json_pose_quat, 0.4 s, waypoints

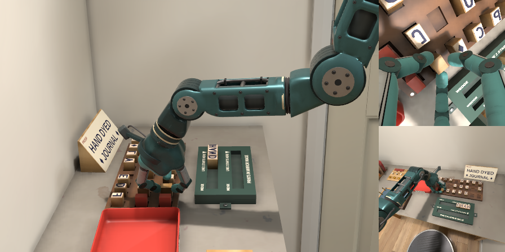R 405 -285 42, -19 -46 -87, -97 -6 25, 24, tips 0 -22 152, 16 9 151, -18 10 152. Camera 713 736 601, -31 -87 -37, -94 35 -3
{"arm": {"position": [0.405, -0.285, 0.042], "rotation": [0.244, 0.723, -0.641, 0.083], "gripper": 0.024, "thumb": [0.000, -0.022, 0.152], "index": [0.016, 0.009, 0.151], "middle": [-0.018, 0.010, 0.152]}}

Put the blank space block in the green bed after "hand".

{"arm": {"position": [0.405, -0.285, 0.056], "rotation": [0.243, 0.726, -0.638, 0.084], "gripper": 0.005, "thumb": [0.000, -0.015, 0.150], "index": [0.011, 0.006, 0.149], "middle": [-0.010, 0.006, 0.149]}}
